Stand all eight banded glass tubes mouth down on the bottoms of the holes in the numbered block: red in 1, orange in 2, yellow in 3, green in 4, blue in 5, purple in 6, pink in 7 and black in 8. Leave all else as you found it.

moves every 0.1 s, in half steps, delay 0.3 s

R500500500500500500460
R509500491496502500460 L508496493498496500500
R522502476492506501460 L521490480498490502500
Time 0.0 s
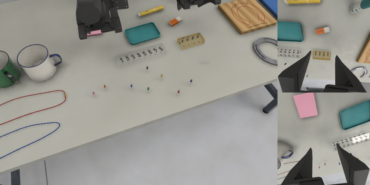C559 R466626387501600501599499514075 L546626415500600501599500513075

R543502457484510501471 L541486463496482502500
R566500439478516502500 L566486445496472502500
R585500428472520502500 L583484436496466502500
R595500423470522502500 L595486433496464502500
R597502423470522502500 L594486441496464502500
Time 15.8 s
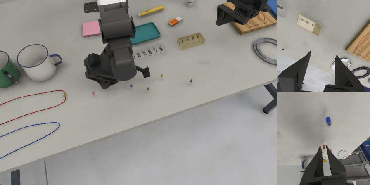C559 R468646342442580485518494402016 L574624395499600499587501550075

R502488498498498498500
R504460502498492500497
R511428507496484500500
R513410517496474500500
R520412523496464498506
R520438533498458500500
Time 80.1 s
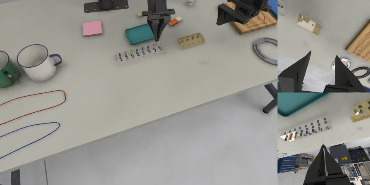C559 R515631380512579439599495512005 L574624395499600498587502550075

R512524525498454500500
R510530523498458500500
R507530520498464500500
R505522514498474498500
R503514508498484498500
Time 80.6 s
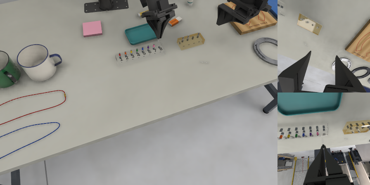C559 R518634386530578445590496544005 L574624395499600498587502550075

hold
R500500502498496498500
R502496500
R502494498
hold
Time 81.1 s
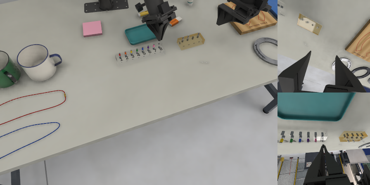C559 R519638388538578450582496557005 L574624395499600498587502550075

R504494498
hold
hold
R504492494498500498500
R507490491496500496500
hold
hold
R504494496498500498500
R502496498
R500496496500500500500
R502496498
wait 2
R500504498500500502500
R500512500502500504500
R498516498504500504500
R500516498
R504512498
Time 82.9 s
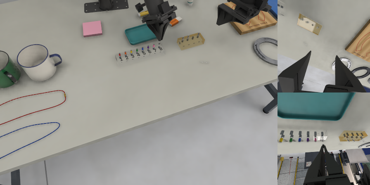C559 R519638388538578450582496557005 L574624395499600498587502550075

R506512494
R504508494500500500500
hold
hold
hold
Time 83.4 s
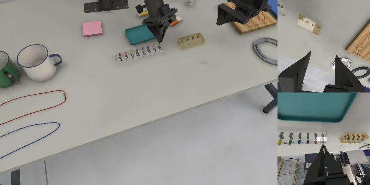C559 R519641388537579451582497557005 L574624395499600498587502550075

R502506498500500502500
R500510498502500502500
R500514496
R504516496502500502500
R504516496502500502500
R502516496502500502510
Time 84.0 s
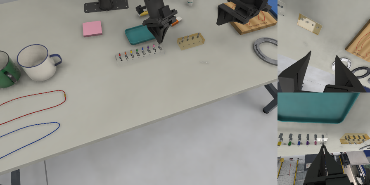C559 R519641387536580452582497557005 L574624395499600498587502550075

R502510496502500502500
hold
hold
hold
hold
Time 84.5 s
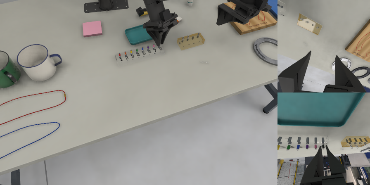C559 R519644387535581453582497557015 L574624395499600498587502550075

R504468494498500498500
R503436492496500496500
R496406498496502496500
R486392505496502496540
R479396514496502498540
R475410520498502498540
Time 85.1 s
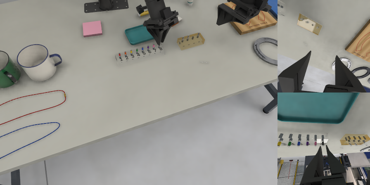C559 R519640387535581453582497556015 L574624395499600498587502550075

R476434522498502498528
R479454520
R487470513
hold
hold
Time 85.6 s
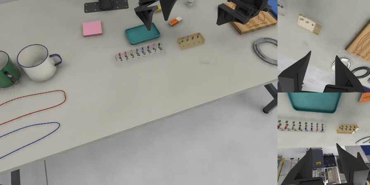C559 R515623391535580452583497556075 L574624395499600498587502550075

hold
hold
hold
hold
hold
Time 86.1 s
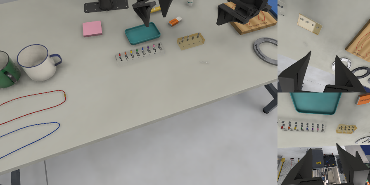C559 R514622392535581452583497556075 L574624395499600498587502550075

hold
hold
hold
hold
hold
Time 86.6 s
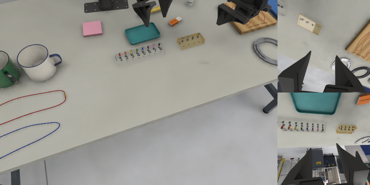C559 R514622392535581452583497556075 L574624395499600498587502550075

done
